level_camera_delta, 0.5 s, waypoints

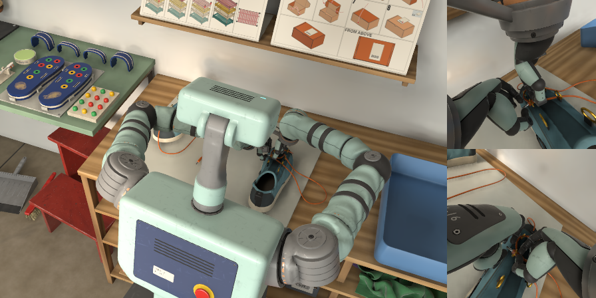R 221 1036 1031, -31 92 -24, 38 34 86, 0, tips 14 31 90, 16 45 92, 5 38 53. L 198 1035 1042, 35 93 -6, -40 9 -91, 5, tips 14 -26 91, 15 -53 92, 6 -36 62. Base. Camera 1123, 4 70 72, 100 -5 0

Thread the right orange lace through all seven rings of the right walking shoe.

R500500500t501509495i502490494m500500500 L501502500500500500495t500495500i500505500m500499500 B500500500
